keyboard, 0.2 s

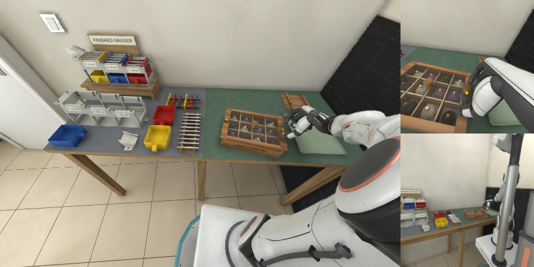R 391 519 460, -37 90 23, 38 -8 92, 24, tips 24 35 155, 24 98 156, 9 62 105, -14 56 92, -31 56 84. Base. Camera 614, 0 77 64, 100 0 0

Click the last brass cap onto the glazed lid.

> a2 s1 e1 j9
